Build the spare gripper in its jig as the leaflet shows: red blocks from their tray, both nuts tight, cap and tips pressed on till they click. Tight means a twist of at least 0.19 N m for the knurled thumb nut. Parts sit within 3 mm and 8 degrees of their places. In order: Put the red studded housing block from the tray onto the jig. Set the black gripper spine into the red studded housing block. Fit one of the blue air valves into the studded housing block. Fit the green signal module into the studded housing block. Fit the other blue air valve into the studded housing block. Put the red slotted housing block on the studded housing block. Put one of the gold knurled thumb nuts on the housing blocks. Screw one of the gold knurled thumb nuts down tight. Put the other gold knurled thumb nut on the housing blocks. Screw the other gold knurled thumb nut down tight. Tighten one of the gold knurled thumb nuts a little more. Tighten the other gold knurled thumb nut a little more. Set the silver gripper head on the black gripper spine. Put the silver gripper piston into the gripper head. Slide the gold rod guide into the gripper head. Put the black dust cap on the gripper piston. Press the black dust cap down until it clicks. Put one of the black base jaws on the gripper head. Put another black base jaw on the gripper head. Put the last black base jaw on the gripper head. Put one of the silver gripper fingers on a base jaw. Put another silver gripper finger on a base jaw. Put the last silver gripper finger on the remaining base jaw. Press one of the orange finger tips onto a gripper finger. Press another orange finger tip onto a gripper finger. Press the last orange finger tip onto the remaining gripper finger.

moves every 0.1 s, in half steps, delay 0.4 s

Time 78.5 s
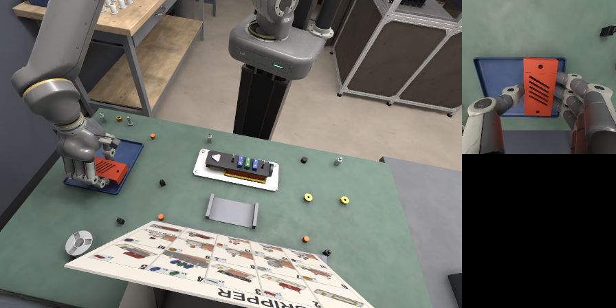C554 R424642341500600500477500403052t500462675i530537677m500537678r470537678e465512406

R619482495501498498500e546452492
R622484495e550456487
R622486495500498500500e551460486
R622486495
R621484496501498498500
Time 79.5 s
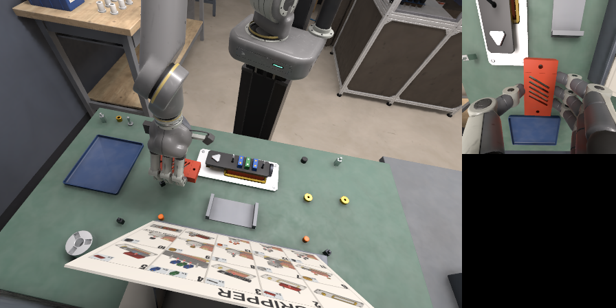C554 R486631338500600500481500402052t500462675i530537677m500537678r470537678e492487401

R600488493e538488489
R584490498501498498500e533492490
R567490498
R547494498
R528496499
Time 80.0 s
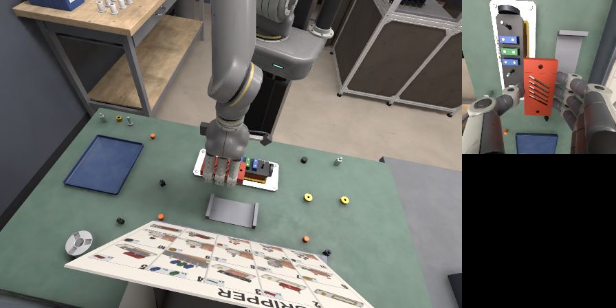C554 R515628336500600500482500402052t500462675i530537677m500537678r470537678e506481397

R513498500
hold
hold
hold
hold
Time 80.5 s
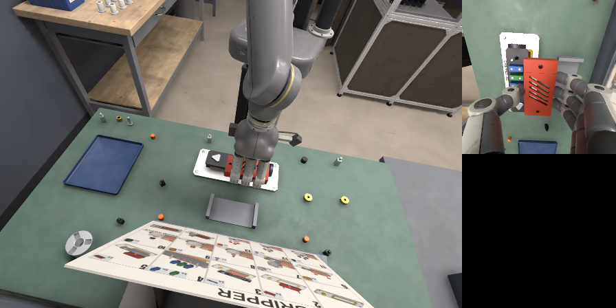C554 R526626336500600501483501402052t500462675i530537677m500537678r470537678e511480396

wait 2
R502500507
R504500515
R505498524
R506498532499500502500
R507500543
R509502547
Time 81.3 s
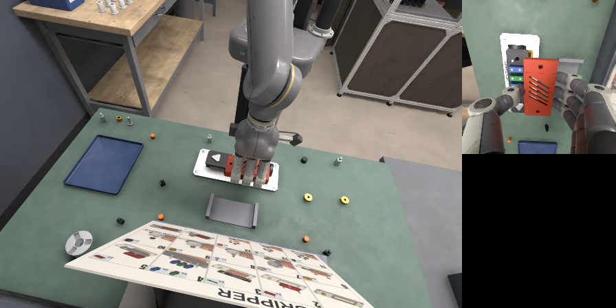C554 R527627337500600501483501402052t500462675i530537677m500537678r470537678e512480396

R507502540
R504504531
R502504517
R501502508
hold
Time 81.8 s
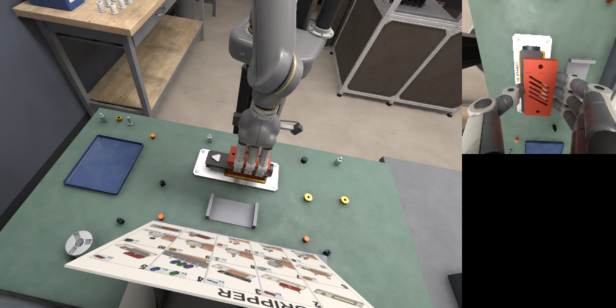C554 R529627348500600500483500402052t500462675i530537677m500537678r470537678e515476401

hold
hold
R500502500498500499500
R500506500
R499510502
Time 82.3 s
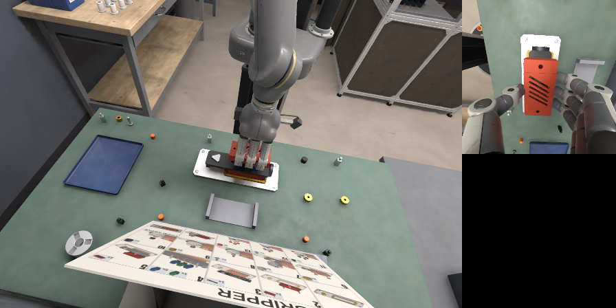C554 R529628351500600500483500402052t500462675i530537677m500537678r470537678e516475402

R500510500
R502510501
R502510501
R500510500
R498510499
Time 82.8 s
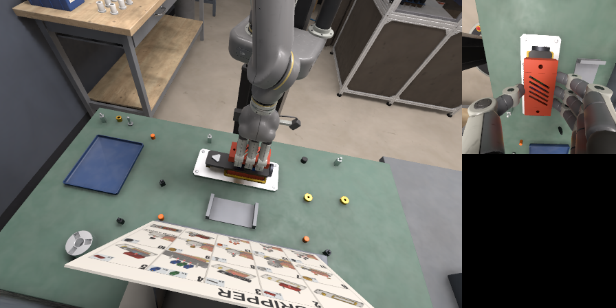C554 R529630351500600500483500402052t500462675i530537677m500537678r470537678e515476400

R500510500
R500508500
R500508500
R500510500
R500510500
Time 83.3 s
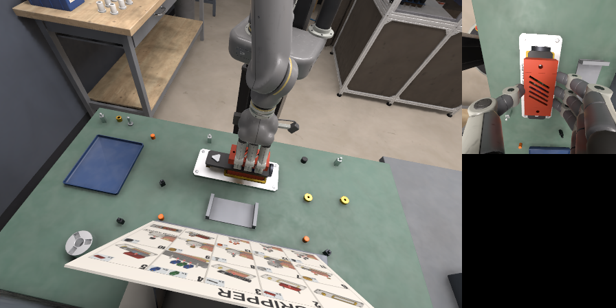C554 R529633351500600500483500402052t500462675i530537677m500537678r470537678e515478398

R500510500
R500510500
R500510500
R500508500
R500508500
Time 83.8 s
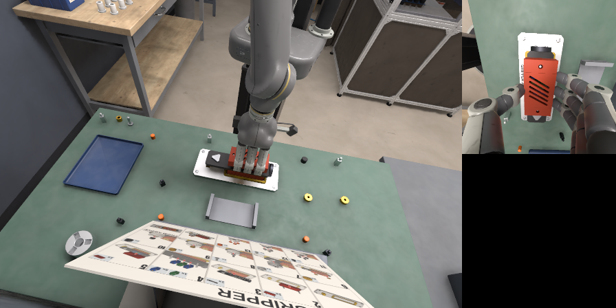C554 R529636351500600500483500402052t500462675i530537677m500537678r470537678e515479395

R500510500
R500510500
R500506500
R500502500
hold
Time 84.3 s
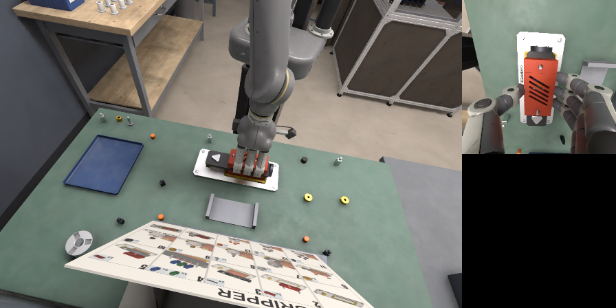C554 R529638351500600499483499402052t500462675i530537677m500537678r470537678e515481393

hold
Rt500512497i500493499m500493499r500492499
Rt500501500i500499500m500499500r500499500
Rt500499500i500502500m500502500r500501500
R500500500t500498500i500503500m500503500r500503500
R500494503t500497500i500504500m500504500r500504500
R500484500t500495500i500505500m500505500r500506500
R500476500t500495500
R499474502r500503500
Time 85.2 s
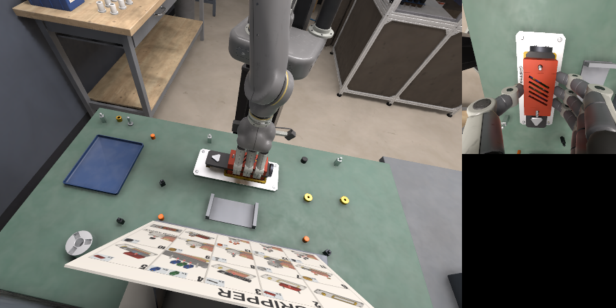C554 R529639351500600499483499402057t500459675i530539678m500539678r470539678e515481392

R499476502
R502482501
R500490500
hold
hold
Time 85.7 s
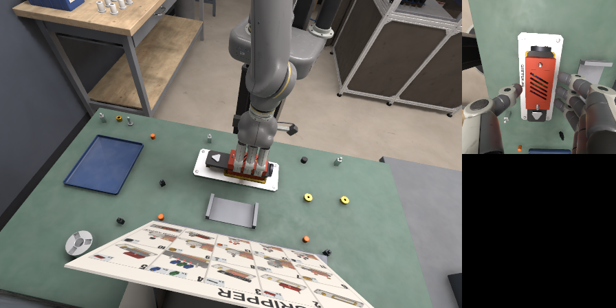C554 R529633351500600499483499402066t500454675i530544678m500544678r470544678e515478397

hold
R503494500t500508501i500492501m500492501r500492500
R507488498500498500500t500512501i500488501m500488501r500488500
R519488495500492500500t500512500i500488500m500488500r500488500
R533492490500484500500t500503499i500498499m500498499r500498499e504502495
R549498485500476500500t500511497i500494498m500494498r500494498e508506483
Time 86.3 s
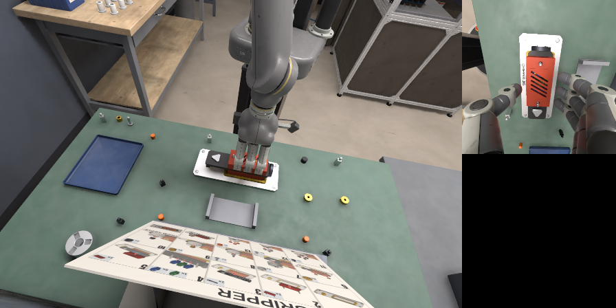C554 R529632351500600499483499402066t500454675i530544678m500544678r470544678e515477399

R565502481500470500500t500502500i500499500m500498500r500498500e518510473
R582508474500464500500t500510498i500494499m500494499r500494499e525518461
R597516471500458500500t500515496i500491499m500491499r500491499e530526450
R606524470500452500500t500501500i500500501m500500501r500500501e535534441
R610528468500450500500t500495502i500502501r500502501e540540437
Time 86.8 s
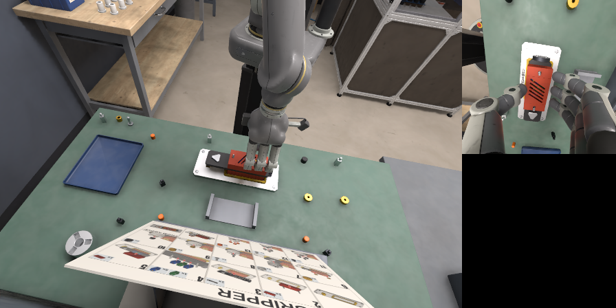C554 R538630348500600499497500400041t500467675i530532677m500532677r470532677e518477396

R613528467500450500500t500491503e544544438
R613528467500450500500m500502500e548548441
R610530468498450499500e550550445
R609530469498452499500e551552449
R603526470497454500500e551552456
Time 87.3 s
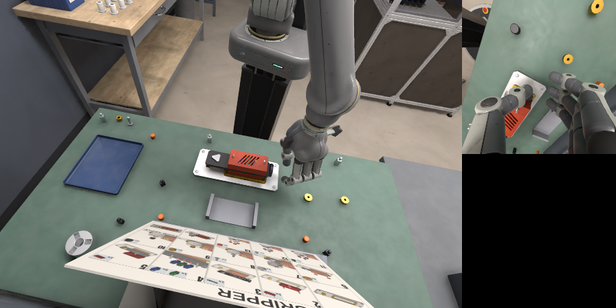C554 R566636339500600500540500408033t500472675i530529678m500529678r470529678e528488380

R592522472497458500500e548548463
R574518478498466499500
R558516484498474499500
R541510489498482499500
R529506492498488499500
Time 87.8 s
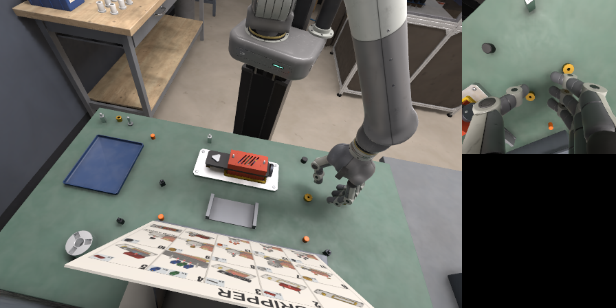C554 R598644330499600500579501438038t500469676i530530678m500530678r470530678e542502366

hold
hold
hold
R500500500
hold
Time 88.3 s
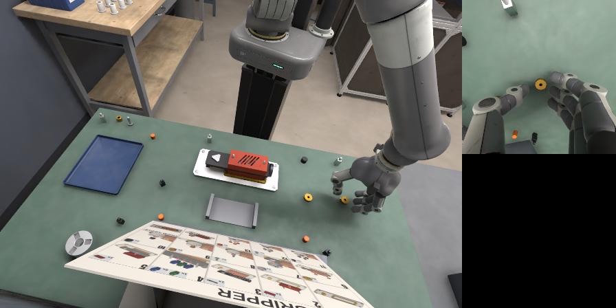C554 R608647327499600500588500452038t500468676i530530678m500530678r470530678e548508362

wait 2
R500498500500490500500
R500498500500480500500
R500500500500468500500
R500500500500456500500
R500498500503444500500
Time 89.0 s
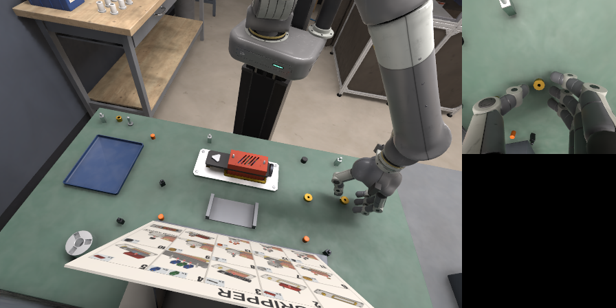C554 R608647327500600499588500452038t500468676i530530678m500530678r470530678e548508362

R500498500503438500500
R500498500500442500500
R500498500500450500500
R502500501500464500500
R500500500500478500500
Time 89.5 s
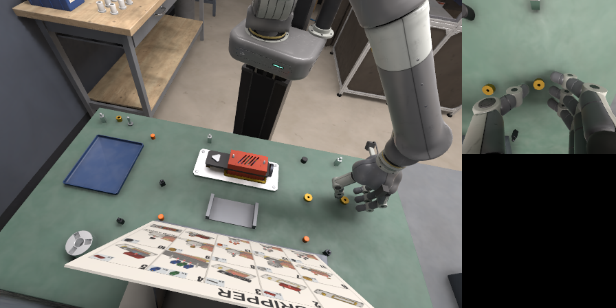C554 R609646327500600501600500498038t500468676i530530678m500530678r470530678e545510361

R500506500500488500500
R500512500
R499520502
R500524500
R500520500e499516492
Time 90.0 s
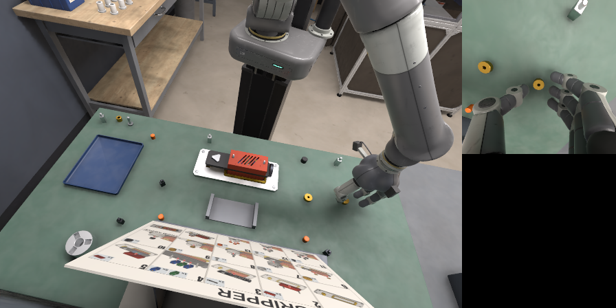C554 R609647327500600500596500528038t500468676i530530678m500530678r470530678e544511360

R500514500
hold
hold
hold
Rt500504500i500496500m500496500r500496500
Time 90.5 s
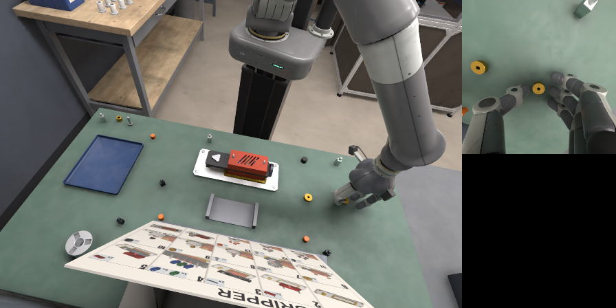C554 R609652327500600500596500528038t500468676i530530678m500530678r470530678e544515358

Rt500510500i500489500m500489500r500489500
Rt500503500i500499500m500499500r500499500
Rt500502500i500498500m500498500r500498500
Rt500504500i500496500m500496500r500496500
Rt500505499i500496500m500496500r500496500
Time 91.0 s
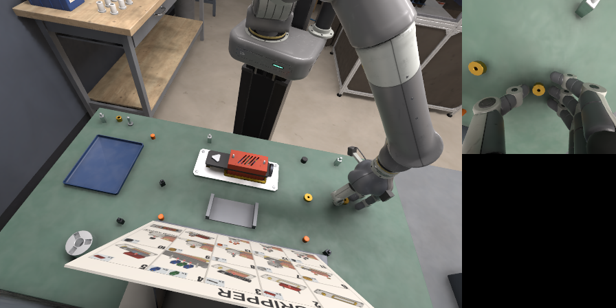C554 R609652327500600500596500528031t500471676i530526678m500526678r470526678e544515358

Rt500503500i500498500r500498500
hold
Rt500506498i500497499m500496499r500497499
Rt500512496i500494498m500493498r500494498
Rt500512495
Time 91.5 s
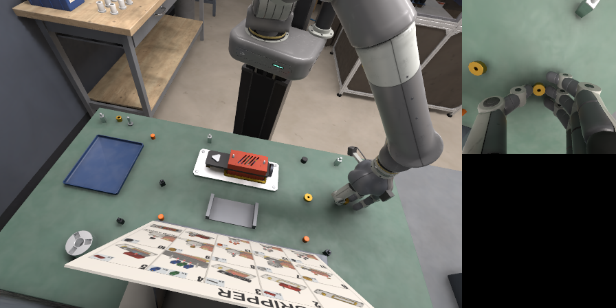C554 R609652327500600500596500528023t500476676i530521678m500522678r470521678e544515358

R499492502t500511496i500495499m500490497r500495499
R496482502t500509497
R488472503500498500500t500507498m500488496
R475466506500494500500m500487496
R453460512500492500500t500506498m500488496
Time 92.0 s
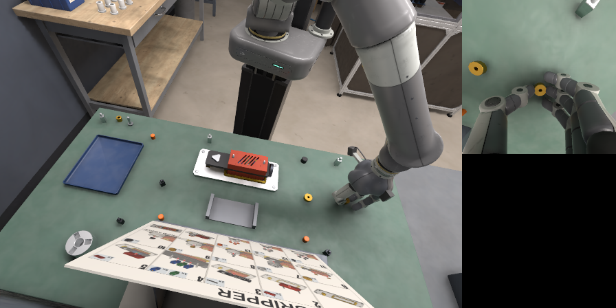C554 R609651327500600500596500528020t500481674i530516676m500524679r470515676e544515358

R435458519500490500500t500505499m500489497
R417458523500484500500i500501500m500490497r500501500
R399462527502482501500t500504499
R387468530502480501500i500501501r500501501e415456549
R382472533500478500500t500504499i500501501r500501501
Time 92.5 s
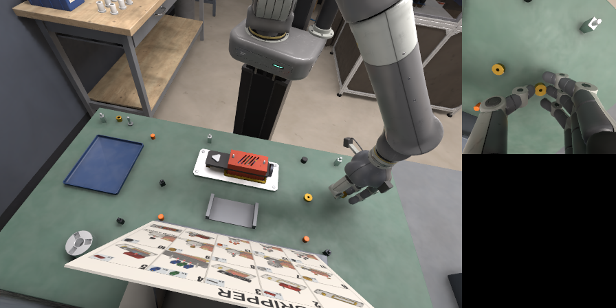C554 R597641330500600499594500535020t500480675i530514676m500524679r470514676e536505364

R378474535500478500500t500503499
R379474534502478501500m500492498r500501500
R379474534502478501500t500503499i500501500
R379474534502478501500t500503499m500493498r500501500
R379474534502478501500t500502499e434476580
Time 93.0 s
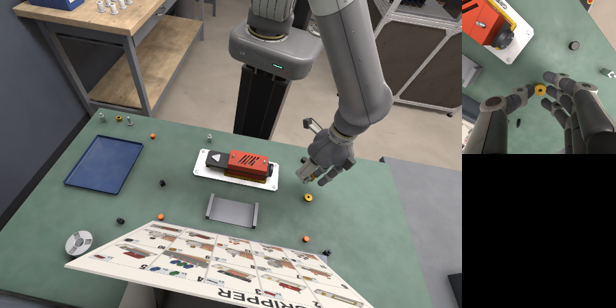C554 R565632339500600499584500554021t500479675i530516677m500523679r470516677e514492380

R384476530502480501500m500492497
R397482527502482501500t500503499
R411490525502484501500t500505499m500492498
R430496520502488501500t500506499i500499500m500492498r500499500
R449500514502490501500t500507498
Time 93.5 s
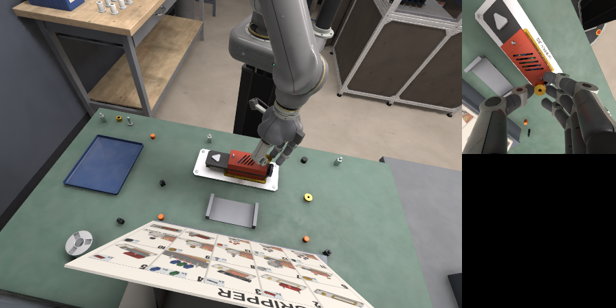C554 R535626348500600499573501569021t500478675i530517677m500523679r470517677e496483402

R468504509500494500500t500506498
R485506504500498500500t500505499m500492498
R494504501t500503499i500501500m500493498r500501500
hold
Rt500502499
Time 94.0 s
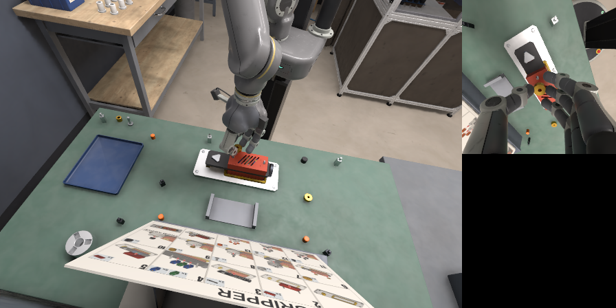C554 R518625353501600500565500576021t500479676i530516677m500523679r470516677e490482413

Ri500501500m500494498
Rr500501500
Rm500493498
Rt500504499
Rt500505499i500499500r500499500
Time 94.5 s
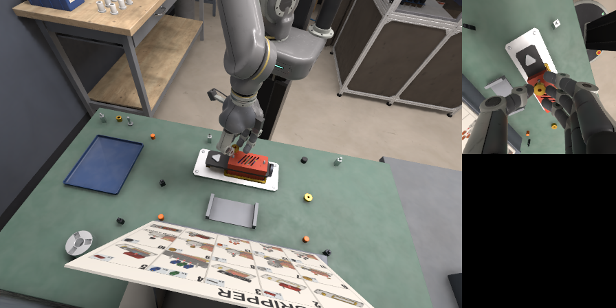C554 R517625353500600500565500576021t500478676i530517677m500522679r470517677e489483413

Rm500493498
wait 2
R499504502t500504498i500501500m500494498r500501500
R499508502t500503499
R500510500500498500500t500502499
R500510500
R500510500t500504499m500493498
R500510500i500499500r500499500
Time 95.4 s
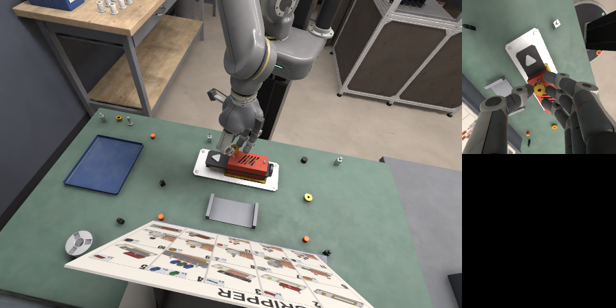C554 R517626353500600500565500576021t500478676i530517677m500522679r470517677e489483412

R500510500t500506498
R500510500
R500510500t500505498
R500510500t500504499
R500510500
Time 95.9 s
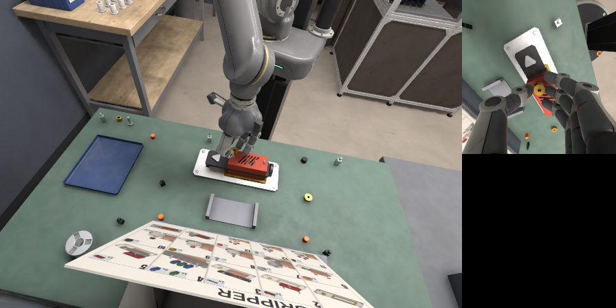C554 R517629353500600500564500577021t500477676i530517677m500522679r470517677e488485410

R500510500i500501500m500494498r500501500
R500508500
R500508500t500503499
hold
Rt500504499
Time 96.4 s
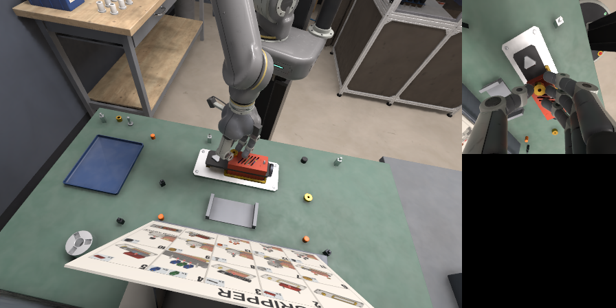C554 R517632353500600500564500577021t500478676i530516677m500522679r470516677e488486408

Ri500499500m500493498
Rt500505498r500499500
R499504502502506501500
R499504502502532501500
R499502502500564500500
R499502502500588500500
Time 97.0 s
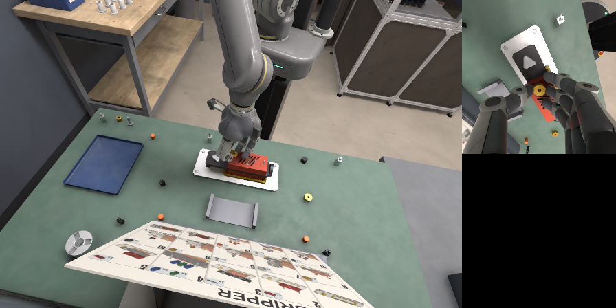C554 R517633353500600500564500577021t500478676i530517677m500522678r470517677e488487407

R499502502500600500500t500505499e523488493
R500502503500604500500
R499502504500604500500
R500502503500606500500
R500502503500606500500
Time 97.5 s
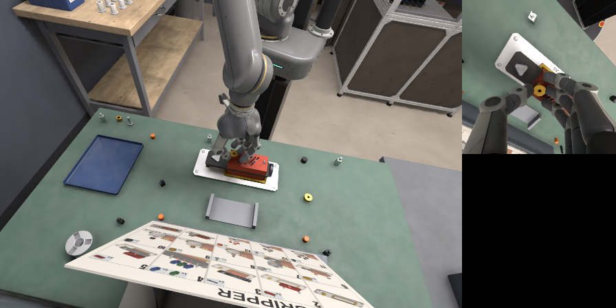C554 R517633353500600500597500525021t500478676i530516677m500522678r470516677e492484405

R500502503500604500500
R500502503500604500500e529490492
R500502503500606500500t500504499m500494498
R500502503500606500500i500501500r500501500
R503502502500604500500t500503499
